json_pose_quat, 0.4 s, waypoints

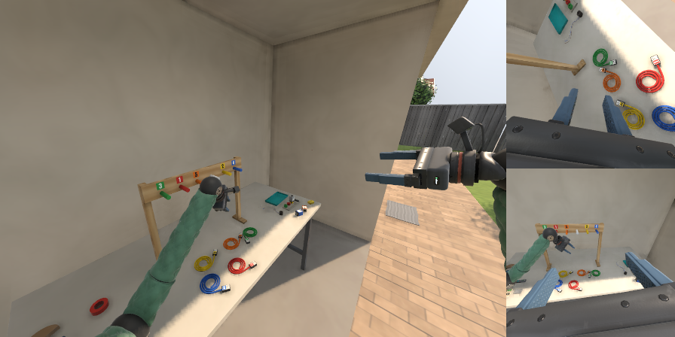R 606 -273 1476, 68 70 -22, 73 -63 26, 110. L 876 217 1164, 64 -11 -76, -77 -7 -63, 42. Camera 156 8 1614, 94 10 -33, 11 -99 0
{"right": {"position": [0.606, -0.273, 1.476], "rotation": [0.163, -0.670, -0.399, -0.604], "gripper": 0.110}, "left": {"position": [0.876, 0.217, 1.164], "rotation": [0.194, -0.673, 0.655, -0.283], "gripper": 0.042}}

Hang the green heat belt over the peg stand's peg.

{"right": {"rotation": [0.162, -0.669, -0.400, -0.605]}, "left": {"position": [0.945, 0.181, 1.097], "rotation": [0.098, -0.755, 0.590, -0.269], "gripper": 0.032}}
